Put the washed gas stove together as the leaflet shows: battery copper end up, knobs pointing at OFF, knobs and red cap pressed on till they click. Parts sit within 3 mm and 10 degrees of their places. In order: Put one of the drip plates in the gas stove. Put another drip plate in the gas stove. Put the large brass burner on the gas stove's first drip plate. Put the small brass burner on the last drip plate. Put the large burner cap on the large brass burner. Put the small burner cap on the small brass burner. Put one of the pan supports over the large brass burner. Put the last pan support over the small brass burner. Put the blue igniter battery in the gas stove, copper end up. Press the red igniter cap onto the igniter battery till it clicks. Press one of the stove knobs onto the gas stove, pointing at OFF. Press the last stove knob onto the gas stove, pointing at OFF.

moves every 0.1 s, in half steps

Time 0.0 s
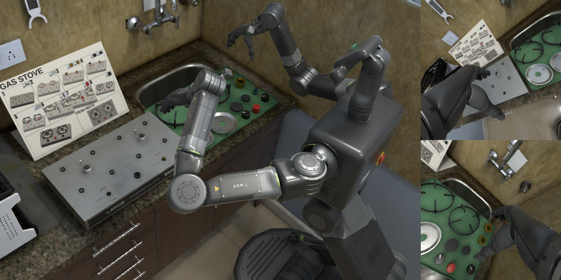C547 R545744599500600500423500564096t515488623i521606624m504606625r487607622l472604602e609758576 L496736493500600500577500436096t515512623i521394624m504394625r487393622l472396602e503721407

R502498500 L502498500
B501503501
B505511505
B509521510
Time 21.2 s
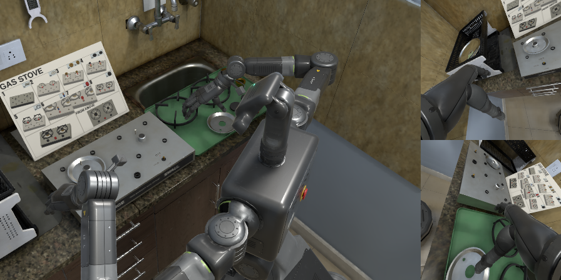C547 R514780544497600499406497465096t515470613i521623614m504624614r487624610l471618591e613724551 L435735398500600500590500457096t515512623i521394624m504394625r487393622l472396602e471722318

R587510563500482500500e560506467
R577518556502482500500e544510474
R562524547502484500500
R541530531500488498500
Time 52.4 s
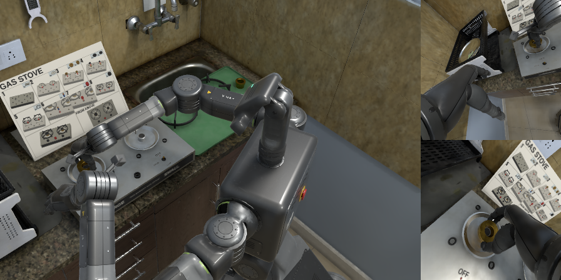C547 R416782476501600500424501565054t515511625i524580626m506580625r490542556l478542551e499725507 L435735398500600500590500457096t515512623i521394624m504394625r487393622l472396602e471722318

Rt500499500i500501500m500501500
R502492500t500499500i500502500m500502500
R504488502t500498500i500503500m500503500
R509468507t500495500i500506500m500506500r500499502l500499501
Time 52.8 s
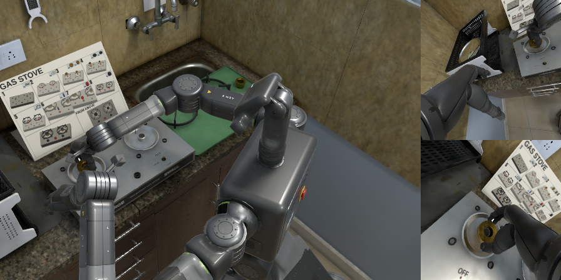C547 R416781476501600500424501565058t515509625i524582625m506582625r490542556l478542551e499724507 L435735398500600500590500457096t515512623i521394624m504394625r487393622l472396602e471722318

R517452517t500496500r500499504l500499504
R540452543500498500500t500499500r501497505l500499503
R561466565m501501500r500499506l501499505e545474585
R575482580498498500500l500500503e558478596
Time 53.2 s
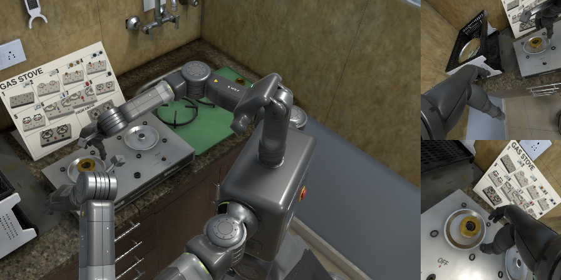C547 R425772486500600500423500564065t515506625i524587626m506587625r490540562l478540556e504719519 L435735398500600500590500457096t515512623i521394624m504394625r487393622l472396602e471722318

R579494584498498500500r500501503l500500503
R579502584500496500500r500500502l500500502
R579504582r500500502
R579504582500498498500r500500502
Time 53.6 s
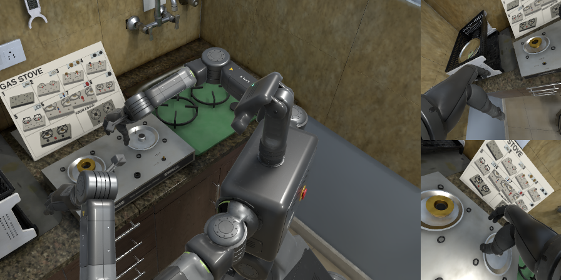C547 R439772501499600500422500562065t515507625i524587626m507587625r490540565l478540558e520718538 L435735398500600500590500457096t515512623i521394624m504394625r487393622l472396602e471722318

R577504582500498498500l501500501e586498569
R577504582500496498500e589496561
R579504584e599500558
R577504582500498500500l500499501e598504548
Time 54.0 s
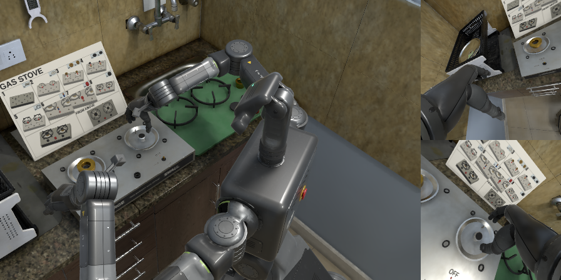C547 R458773521500600500420500561065t515507625i524587626m507587625r490540566l479540559e539718552 L435735398500600500590500457096t515512623i521394624m504394625r487393622l472396602e471722318

R577504582500498500500e606506544
R577502584500498500500e609506536
R577502582500498500500
R577504582500496498500
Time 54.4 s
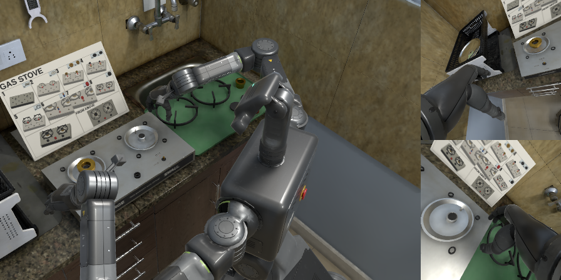C547 R472774536500600500420500559065t515507625i524587626m507587625r490540566l479539560e562720559 L435735398500600500590500457096t515512623i521394624m504394625r487393622l472396602e471722318

R577506582
R577504582500498500500
R577504580500498500500
R575504580500498500500
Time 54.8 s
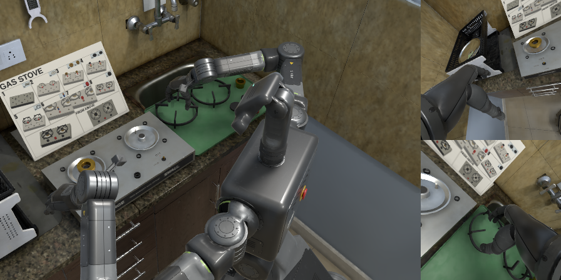C547 R488775553500600500418500558065t515507625i524587626m507587625r490540566l479539560e585722560 L435735398500600500590500457096t515512623i521394624m504394625r487393622l472396602e471722318

R575504582500498500500
R575504582500496500500
R575504582
R575504582500498500500
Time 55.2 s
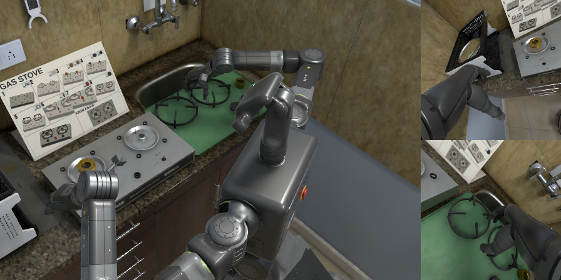C547 R504777571500600500417500556065t515507625i524587626m507587625r490540566l479539560e603724556 L435735398500600500590500457096t515512623i521394624m504394625r487393622l472396602e471722318

R575504582500498500500
R575504580
R575504582500498500500e544506478
R575504580500496500500e537510481
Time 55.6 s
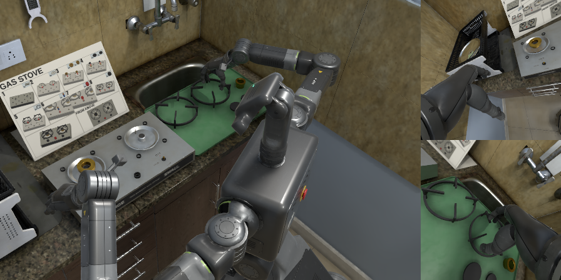C547 R520778588500600499416500554065t515507625i524587626m507587625r490540566l479539560e615724550 L435735398500600500590500457096t515512623i521394624m504394625r487393622l472396602e471722318

R575504580e529506486
R573502581502498500500e521502490
R573504581502498500500e512502495
R572510579502496500500e504504500
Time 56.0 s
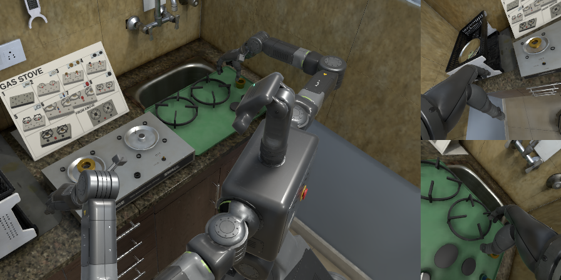C547 R537779606500600500415500553065t515507625i524587626m507587625r490540566l479539560e619726548 L435735398500600500590500457096t515512623i521394624m504394625r487393622l472396602e471722318

R568514577e496502504
R561520567e491502507
R548526552500498498500e487500507
R531530534e487500507
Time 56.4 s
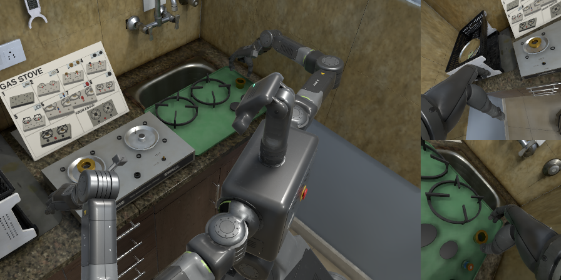C547 R550784620500600499414500551065t515507625i524587626m507587625r490540566l479539560e618726549 L435735398500600500590500457096t515512623i521394624m504394625r487393622l472396602e471722318

R516526519e488500505
R505516508502500500500e494500502
R500504500e498500500
Re500500500
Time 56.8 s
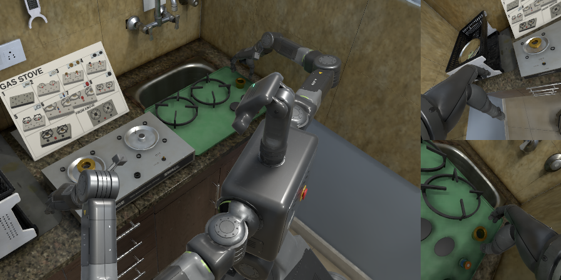C547 R552788623500600500414500551065t515507625i524587626m507587625r490540566l479539560e616726550 L435735399500600500590500457096t515512623i521394624m504394625r487393622l472396602e471722318

hold
R498500498t500502500i500498500m500497500
R498516498i500499500m500499500
R496534496t500508500i499496500m500496500r500500498l500500499
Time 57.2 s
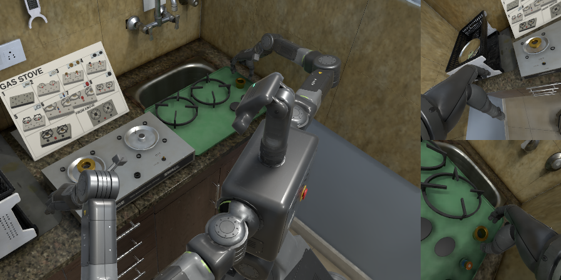C547 R552790622500600500414500551062t515508625i524586626m507585625r490540566l479539560e616726550 L435735398500600500590500457096t515512623i521394624m504394625r487393622l472396602e471722318

R496544496t500502500i500498500m500498500r500499500l501500500
R498544498t500505500i500497500m500496500r500500499l500500499
R498534498t500498500i500499500m499500500r500500501l500500501
R500522498m500501500
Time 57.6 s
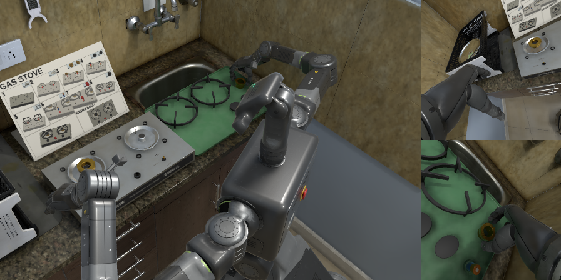C547 R552799622500600500414500551056t515512625i524583626m506582625r490540566l478539559e614726551 L435735399500600500590500457096t515512623i521394624m504394625r487393622l472396602e471722318

R500510498t500498500i500501500
hold
hold
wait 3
R494498498
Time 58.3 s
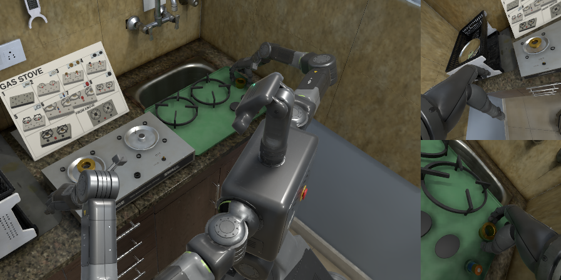C547 R552800622500600500414500551058t515510625i524584626m506584625r490540566l478539560e614726551 L435735398500600500590500457096t515512623i521394624m504394625r487393622l472396602e471722318

R492498497
hold
hold
Rm500499500
Rt500505500i500495500m500495500
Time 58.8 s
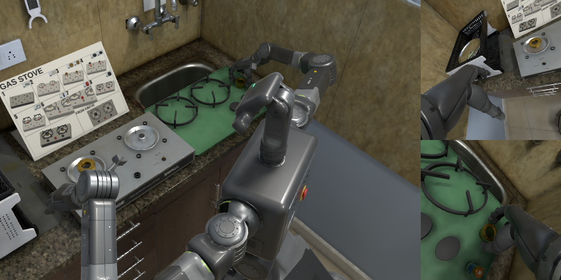C547 R551800622500600500414500551058t515510625i524583626m506583625r490540566l478539560e613726551 L435735398500600500590500457096t515512623i521394624m504394625r487393622l472396602e471722318

hold
Ri500495500m500495500
Rt500504500i500495500m500495500
Rt500504500i500495500m500495500
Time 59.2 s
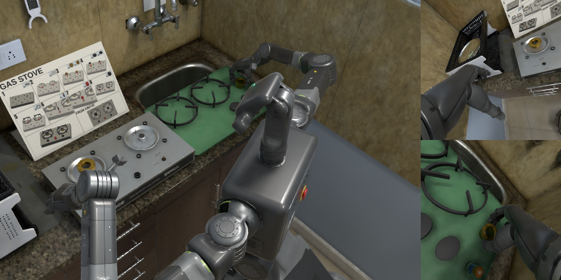C547 R551800622500600500414500551047t515515625i524578626m506577625r490540566l478539560e613726551 L435735398500600500590500457096t515512623i521394624m504394625r487393622l472396602e471722318

Rt500504500i500495500m500495500
Rt500499500i500494500m500495500
Ri500494500m500499500
Ri500494500
